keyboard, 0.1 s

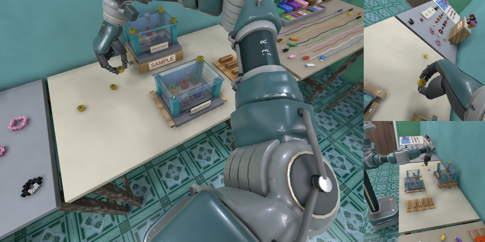R -217 344 445, 11 99 4, -85 12 -52, 17, tips 15 30 124, 24 62 125, 6 61 126, -10 43 56, -22 42 51. Base. Head -41 57. Camera 455, 0 84 54, 100 0 0

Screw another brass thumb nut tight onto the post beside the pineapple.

> d16 r5 s4 q4 l1 x15
